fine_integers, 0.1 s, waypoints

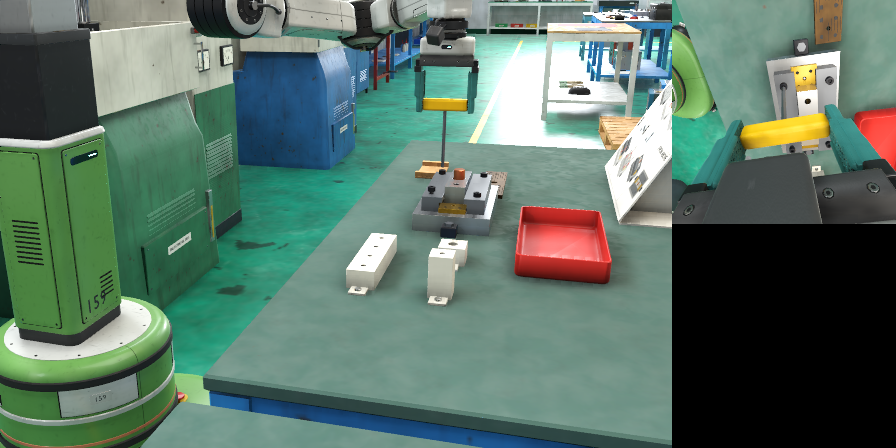R 711 107 187, 0 0 -100, 100 8 0, 83. Base. Camera 911 -1238 398, -28 91 -31, 96 29 -1
71101,10677,18727,-21320,-23031,16,8293,0,0,0

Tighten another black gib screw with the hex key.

71026,10649,18709,-20168,-24063,39,7297,33,-26,1
